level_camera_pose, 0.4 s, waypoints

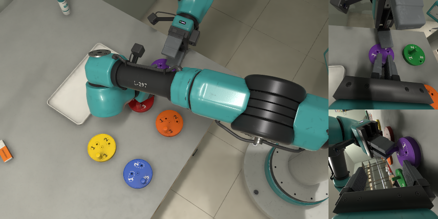R 10 751 458, -39 25 -89, 10 97 23, 89. L -37 780 426, 59 51 62, 72 0 -69, 11. Camera 819, -1 93 38, 100 1 0
R502688364461525411510597523089 L491695357559551562572500431011

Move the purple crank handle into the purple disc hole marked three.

R502688364461527412511596524094 L491695357559552562572499431022
